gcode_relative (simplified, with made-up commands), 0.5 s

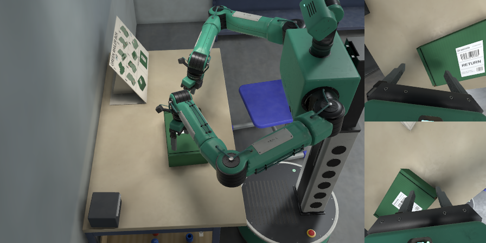R 554 -155 160, 21 -2 -98, -63 -77 -11, 56. L 600 115 161, 4 12 -99, -47 -87 -13, 105. Base. Camera 593 1193 1441, 0 -68 -74, -100 3 -3

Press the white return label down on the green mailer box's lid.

T1 G91 G1 X-13.5 Y87.4 Z-25.9 A-10.9 B-11.1 C30.9 S32.1
T2 G91 G1 X73.0 Y-54.0 Z-42.2 A-3.2 B8.5 C24.0 S109.1
